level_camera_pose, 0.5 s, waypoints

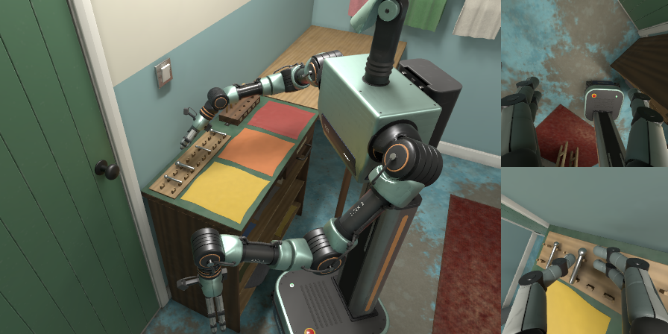R -262 927 1204, -60 76 -26, 3 35 94, 26, tips 0 -22 145, 12 21 146, -12 21 146. L -94 934 520, 0 100 0, -24 0 97, 126, tips 0 75 145, 12 -74 147, -12 -74 147. Base. Camera 1828, 0 66 75, 100 -1 0
R434732551440576474503535594026t500500500i500500500m500500500 L477734380500600500476500597126t500500500i500500500m500500500 B500500500

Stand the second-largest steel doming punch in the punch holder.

R435739540485599496538510592026
